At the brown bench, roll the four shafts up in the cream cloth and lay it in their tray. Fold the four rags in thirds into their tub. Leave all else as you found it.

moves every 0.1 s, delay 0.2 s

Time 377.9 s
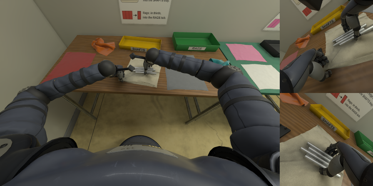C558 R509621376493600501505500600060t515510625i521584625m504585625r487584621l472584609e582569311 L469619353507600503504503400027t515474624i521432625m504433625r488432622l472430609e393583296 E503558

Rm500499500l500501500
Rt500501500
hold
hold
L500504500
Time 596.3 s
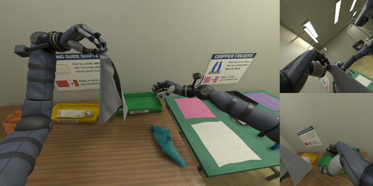C534 R521570356410541489481483597046t515516624i521577625m504577625r488578621l472579609e623569279 L466515336583555494447583518000t515454621i521441625m503446624r487448622l473446610e404573304 E500534

hold
hold
hold
hold
hold
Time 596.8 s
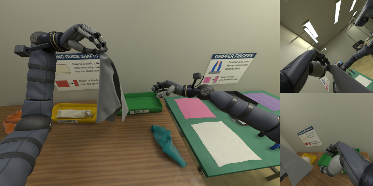C534 R521570356410541489481483597046t515516624i521577625m504577625r488578621l472579609e623569279 L466515336583555494447583518000t515454621i521441625m503446624r487448622l473446610e404573304 E500534

hold
hold
hold
hold
hold
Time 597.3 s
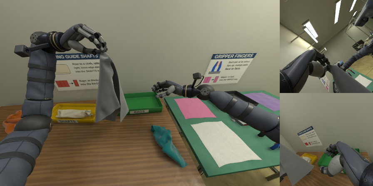C534 R521570356410541489481483597046t515516624i521577625m504577625r488578621l472579609e623569279 L466515336583555494447583518000t515454621i521441625m503446624r487448622l473446610e404573304 E500534

hold
hold
hold
hold
hold
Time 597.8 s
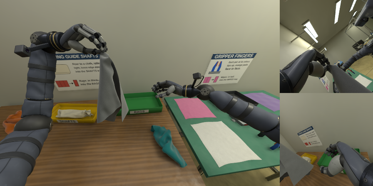C534 R521570356410541489481483597046t515516624i521577625m504577625r488578621l472579609e623569279 L466515336583555494447583518000t515454621i521441625m503446624r487448622l473446610e404573304 E500534

hold
hold
hold
hold
hold
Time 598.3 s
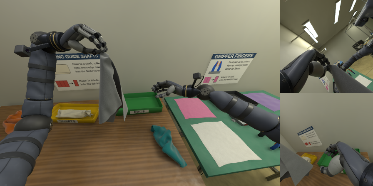C534 R521570356410541489481483597046t515516624i521577625m504577625r488578621l472579609e623569279 L466515336583555494447583518000t515454621i521441625m503446624r487448622l473446610e404573304 E500534

hold
hold
hold
hold
hold
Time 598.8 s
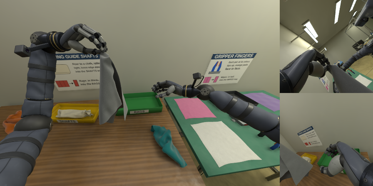C534 R521570356410541489481483597046t515516624i521577625m504577625r488578621l472579609e623569279 L466515336583555494447583518000t515454621i521441625m503446624r487448622l473446610e404573304 E500534

hold
hold
hold
L500500501
R499499497499502501500 L500499504500496500500
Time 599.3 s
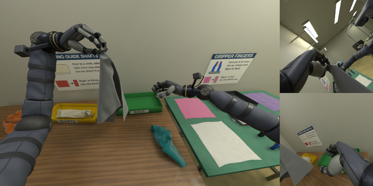C534 R521570356410541489481483597046t515516624i521577625m504577625r488578621l472579609e623569279 L466515336583555494447583518000t515454621i521441625m503446624r487448622l473446610e404573304 E500534

R499498494498505502500r500499500 L501498506500492500500e492500495
R499498493498506503500 L501498507500491500500e490499494
R499497493498506503500 L500497507500491500500e493501495
R498498493498506503500t500501500 L501498508500490500500e494501496
R499498493498506503500 L502498509500490500500e494501496
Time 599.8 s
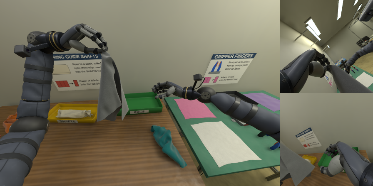C534 R521570354408538494488485598046t515516624i521577625m504577625r488577621l472579609e625567277 L466515340583555502445583512000t515454621i521441625m503446624r487448622l473446610e401573303 E500534

R498499493498505503500i500499500m500499500 L502498508500491500500e493501495
R498498493498505503500 L501498507501491499500
R497498492497505503500e502502496 L501498508501490500500m501507497
R496498493497505503500r500499500l500499500e502506497 L502498508500490500500
R495498494498505503500t500501500e500512499 L502498507500491500500
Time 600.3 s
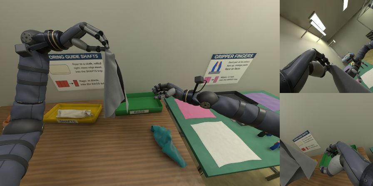C534 R520569350406533503500489599045t515517624i521576625m504576625r488577621l472579609e627563274 L467514345581555519444583502000t515454621i521441625m503446624r487448622l473446610e397574300 E500534

R494499495499506504500e497518501 L501499507500492500500
R492498495500506504500t501505500i500498500m500498500 L501498507500492500500m501507497
R492498495500505503500t501500500i500501500m500499500 L501499507500492500500
R492498495499505503500t500504500i500498500m500498500 L501499507500492499500r500501500
R492498496499505504500t500499500i500499500m500500499r500499500l500499500 L501499506500492499500
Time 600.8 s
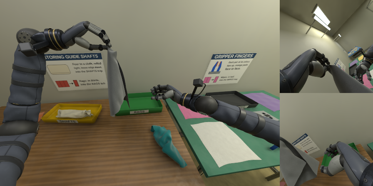C534 R516567348405527512510491599041t515520624i521575625m504575625r488576621l472578609e626570274 L468513350578555531444583493000t515454621i521441625m504446624r487448622l473446610e395573298 E500534

R491499496499505504500i500499500m500501500 L502499507500492500500
R491499495500505503500m500501500 L502499507500492501500
R491498495500506503500 L502499507500492500500
R492498495499506503500r500499500 L501499506500492500500
R492499496499505503500t500505500i500498500m500499500 L501499505500493500500
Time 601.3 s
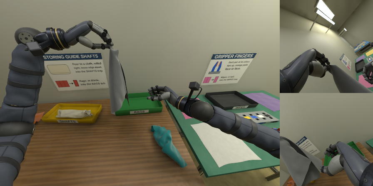C534 R512566346405521522520493598041t515519624i521575625m504575625r488576622l472578609e622579277 L468513354572555542446583484000t515454621i521441625m504446624r487449622l473446610e392572297 E500534

R493499496500504503500t499500500i500501500m500501500 L501498505501493500500
R495499497500503503500t500505500i500498500m500499500
Rt500498500i500501500 L501499502500498500500
R499500500
Ri500501500
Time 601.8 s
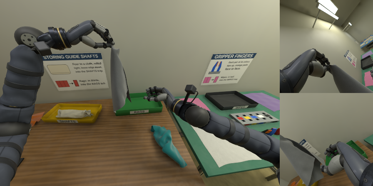C534 R509565344405517528527495596037t515522624i521574625m504575625r488575622l472577609e618584280 L469512356568555549448583480000t515454621i521441625m504446624r487449622l473446610e391570296 E500534

hold
hold
hold
hold
hold
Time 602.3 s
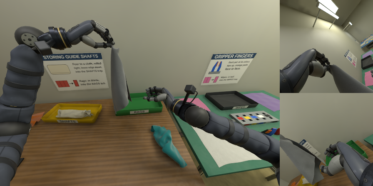C534 R509565344405517528527495596040t515519624i521575625m504574625r488575622l472577609e618585280 L469512356568555549448583480000t515454621i521441625m504446624r487449622l473446610e391570296 E500534

hold
hold
hold
hold
hold
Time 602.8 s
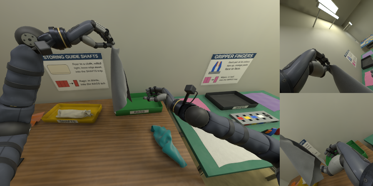C534 R509565344405517528527495596040t515519624i521575625m504574625r488575622l472577609e618584280 L469512356568555549448583480000t515454621i521441625m504446624r487449622l473446610e391570296 E500534

hold
hold
hold
hold
hold
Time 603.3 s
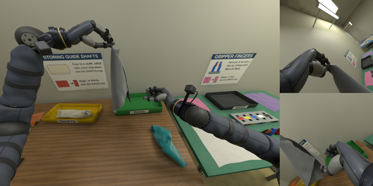C534 R509565344405517528527495596040t515519624i521575625m504574625r488575622l472577609e618584280 L469512356568555549448583480000t515454621i521441625m504446624r487449622l473446610e391570296 E500534

hold
hold
hold
hold
hold
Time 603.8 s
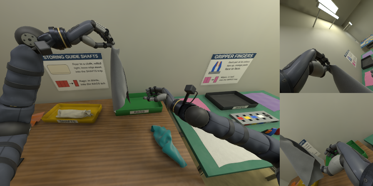C534 R509565344405517528527495596040t515519624i521575625m504574625r488575622l472577609e618584280 L469512356568555549448583480000t515454621i521441625m504446624r487449622l473446610e391570296 E500534

hold
hold
hold
hold
hold
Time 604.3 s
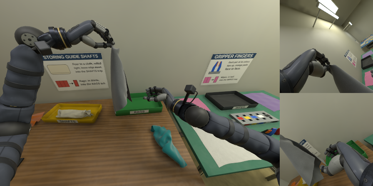C534 R509565344405517528527495596040t515519624i521575625m504574625r488575622l472577609e618584280 L469512356568555549448583480000t515454621i521441625m504446624r487449622l473446610e391570296 E500534

hold
hold
hold
hold
hold
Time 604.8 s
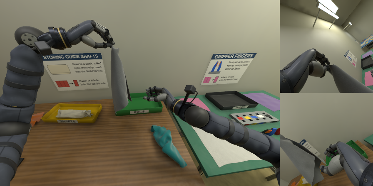C534 R509565344405517528527495596040t515519624i521575625m504574625r488575622l472577609e618584280 L469512356568555549448583480000t515454621i521441625m504446624r487449622l473446610e391570296 E500534

hold
hold
hold
hold
hold
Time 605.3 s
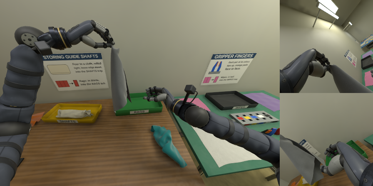C534 R509565344405517528527495596040t515519624i521575625m504574625r488575622l472577609e618584280 L469512356568555549448583480000t515454621i521441625m504446624r487449622l473446610e391570296 E500534

hold
hold
hold
hold
hold
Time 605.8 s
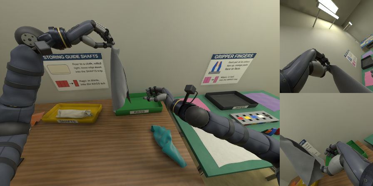C534 R509565344405517528527495596040t515519624i521575625m504574625r488575622l472577609e618584280 L469512356568555549448583480000t515454621i521441625m504446624r487449622l473446610e391570296 E500534

hold
hold
hold
hold
hold
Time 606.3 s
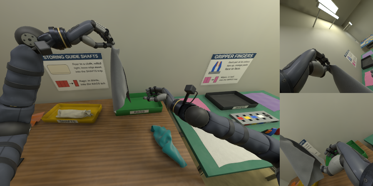C534 R509565344405517528527495596040t515519624i521575625m504574625r488575622l472577609e618584280 L469512356568555549448583480000t515454621i521441625m504446624r487449622l473446610e391570296 E500534

hold
hold
hold
hold
hold
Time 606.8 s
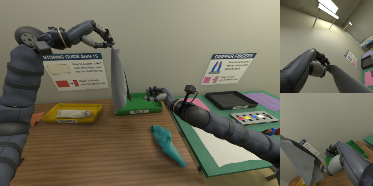C534 R509565344405517528527495596040t515519624i521575625m504574625r488575622l472577609e618584280 L469512356568555549448583480000t515454621i521441625m504446624r487449622l473446610e391570296 E500534

hold
hold
hold
hold
hold
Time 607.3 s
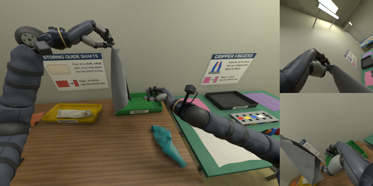C534 R509565344405517528527495596040t515519624i521575625m504574625r488575622l472577609e618584280 L469512356568555549448583480000t515454621i521441625m504446624r487449622l473446610e391570296 E500534

hold
hold
hold
hold
hold
hold
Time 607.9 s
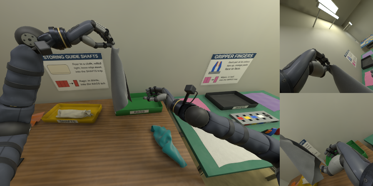C534 R509565344405517528527495596040t515519624i521575625m504574625r488575622l472577609e618584280 L469512356568555549448583480000t515454621i521441625m504446624r487449622l473446610e391570296 E500534

hold
hold
hold
hold
hold
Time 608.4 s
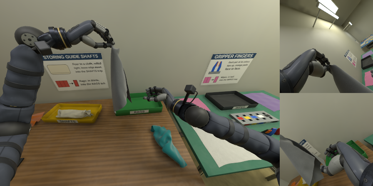C534 R509565344405517528527495596040t515519624i521575625m504574625r488575622l472577609e618584280 L469512356568555549448583480000t515454621i521441625m504446624r487449622l473446610e391570296 E500534

hold
hold
hold
hold
hold
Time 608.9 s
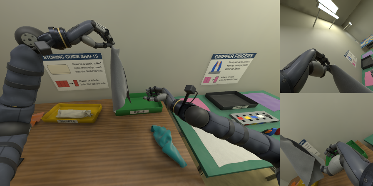C534 R509565344405517528527495596040t515519624i521575625m504574625r488575622l472577609e618584280 L469512356568555549448583480000t515454621i521441625m504446624r487449622l473446610e391570296 E500534

hold
hold
hold
hold
hold
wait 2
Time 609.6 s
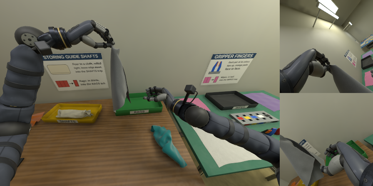C534 R509565344405517528527495596040t515519624i521575625m504574625r488575622l472577609e618584280 L469512356568555549448583480000t515454621i521441625m504446624r487449622l473446610e391570296 E500534

hold
hold
hold
hold
hold
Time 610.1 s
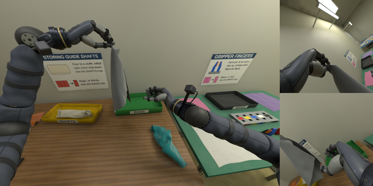C534 R509565344405517528527495596040t515519624i521575625m504574625r488575622l472577609e618584280 L469512356568555549448583480000t515454621i521441625m504446624r487449622l473446610e391570296 E500534

hold
hold
hold
hold
hold
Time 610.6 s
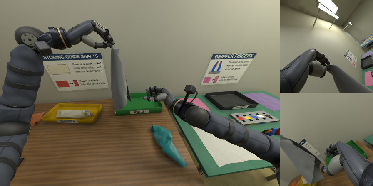C534 R509565344405517528527495596040t515519624i521575625m504574625r488575622l472577609e618584280 L469512356568555549448583480000t515454621i521441625m504446624r487449622l473446610e391570296 E500534

hold
hold
hold
hold
hold
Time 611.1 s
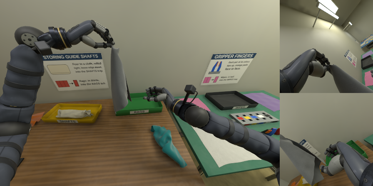C534 R509565344405517528527495596040t515519624i521575625m504574625r488575622l472577609e618584280 L469512356568555549448583480000t515454621i521441625m504446624r487449622l473446610e391570296 E500534

L500500499500501500500
R500500499500499500500 L500500499500502500500
R500500500500497500500 L500500498500503500500
R501500500500496500500 L499500497500504499500
R500500500500496500500 L499500496500505499500
R500500500500495500500 L499500495500506500500
R500501500500494501500 L499500494501507500500
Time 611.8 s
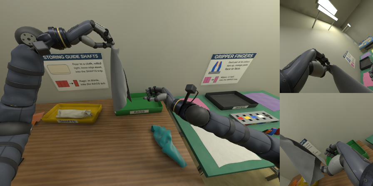C534 R509565344404517524523495597040t515519624i521575625m504574625r488575622l472577609e619583279 L468512355571554545447583482000t515454621i521441625m504446624r487449622l473446610e392571297 E500534

R500501501500493501500 L499500493501508500500t503479489
R500501501500492501500 L499500493500509500500
R500500501500492501500 L498500493500510499500
R500501500499491501500 L498500492500510499500
R500501500499491500500 L498500492501510499500
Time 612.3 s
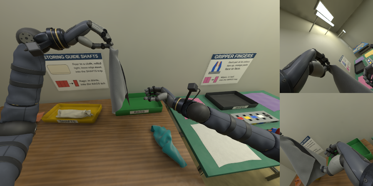C534 R508566344402516512511495599040t515519624i521575625m504574625r488575622l472577609e622579278 L468512352577554535445583491000t516454621i521441625m504446624r487449622l473446610e395573299 E500534

R501500500500491501500 L499500492501511500500
R500500500500490501500 L499501492500511500500
R500501501500490501500 L499500492500511499500
R499500502500491501500 L498500492500511499500
R498500501500492501500e495452508 L498501492500511500500e506498504
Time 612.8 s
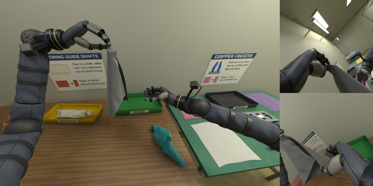C534 R508566344401514494493496600040t515519624i521575625m504574625r488575622l472577609e624565279 L467513347583553520446584502000t515454621i521441625m504446624r487449622l473446610e399574301 E500534

R500500501500492501500 L499500491501511500500e505496504
R501502500500491501500 L499500492501510500500
R501502501500491500500 L499500492500510500500
R500502501500492500500 L499500493500510499500
R499501500500493500500 L499500494500509499500
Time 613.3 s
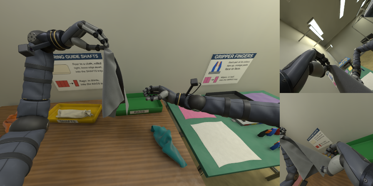C534 R508566344403511480479495598040t515519624i521575625m504574625r488575622l472577609e621546282 L467513342585552506448584513000t515454621i521441626m504446625r487449622l473446610e402573303 E500534

R499501500500493500500 L499501494500508500500
R499500500500494500500 L500500494501507500500
R500500500500495501500 L500500495501506500500
R500501500499496501500 L500500496500505500500
R500501500500497500500
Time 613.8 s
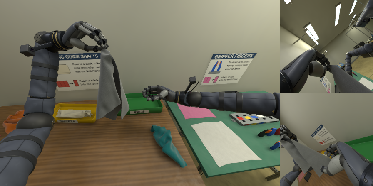C534 R508566343406511466466495594040t515519624i521575625m504574625r488575622l472577609e616539286 L467513338586551492452585522000t515454621i521441626m504446625r487449622l473446610e406572306 E500534

L500500499500502500500m500508496
R499499500500499500500
L500499499
hold
hold
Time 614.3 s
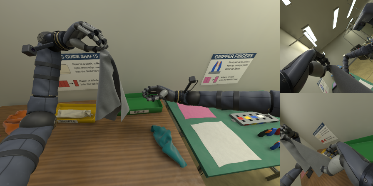C534 R508567344408510463462495592040t515519624i521575625m504574625r488575622l472577609e615538287 L466513337585551488453585524000t515454621i521441626m503446625r487449622l473446610e407571306 E500534

hold
hold
hold
hold
hold
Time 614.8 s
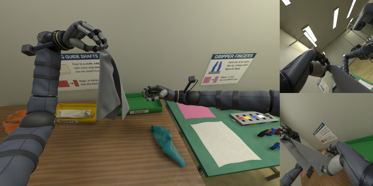C534 R508567343408510463462495592040t515519624i521575625m504574625r488575622l472577609e615538287 L466513337585551488453585524000t515454621i521441626m503446625r487449622l473446610e407571306 E500534

hold
hold
hold
hold
hold
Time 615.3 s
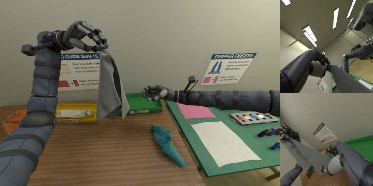C534 R508567343408510463462495592040t515519624i521575625m504574625r488575622l472577609e615538287 L466513337585551488453585524000t515454621i521441626m503446625r487449622l473446610e407571306 E500534

hold
hold
hold
hold
hold
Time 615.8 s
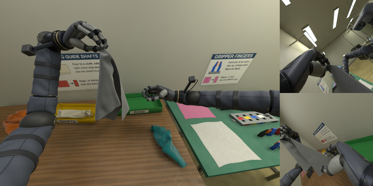C534 R508567343408510463462495592040t515519624i521575625m504574625r488575622l472577609e615538287 L466513337585551488453585524000t515454621i521441626m503446625r487449622l473446610e407571306 E500534

hold
hold
hold
hold
hold
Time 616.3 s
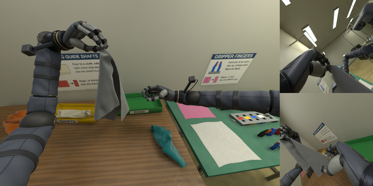C534 R508567343408510463462495592040t515519624i521575625m504574625r488575622l472577609e615538287 L466513337585551488453585524000t515454621i521441626m503446625r487449622l473446610e407571306 E500534

hold
hold
hold
hold
hold
hold
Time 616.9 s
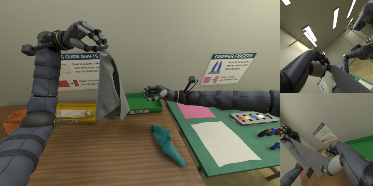C534 R508567343408510463462495592040t515519624i521575625m504574625r488575622l472577609e615538287 L466513337585551488453585524000t515454621i521441626m503446625r487449622l473446610e407571306 E500534

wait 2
B499500502
B494500512
R500500499 L500500499 B485500527
L498499497 B476499543
R497498495 L496498494 B469498556
R496498496 L496498495 B464498565
R498499499 B461498570
